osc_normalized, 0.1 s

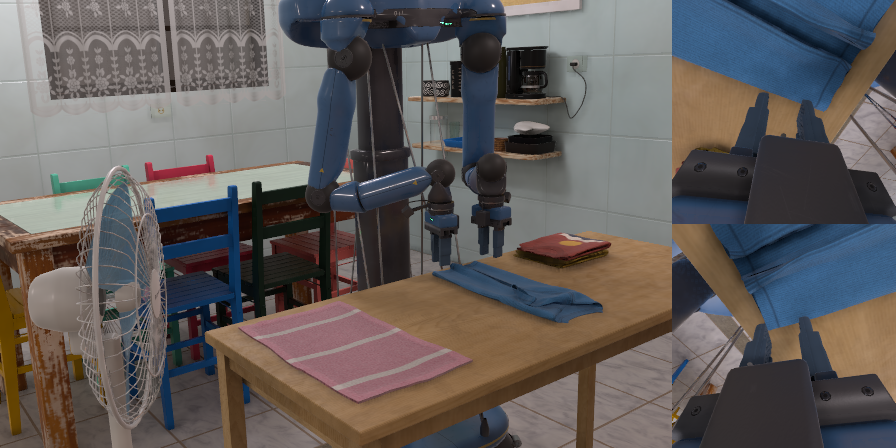R 248 -62 832, 0 0 -100, 98 -20 0, 32. L 282 77 837, 0 0 -100, -98 -20 0, 33. Base. Camera 1695 -1187 1348, -85 48 -22, 50 87 -4

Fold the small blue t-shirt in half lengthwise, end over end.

[-0.008, 0.008, -0.004, -0.002, 0.000, 0.065, 0.31, -0.055, -0.007, -0.008, 0.004, -0.005, -0.063, 0.30, 0.000, 0.000, 0.000]
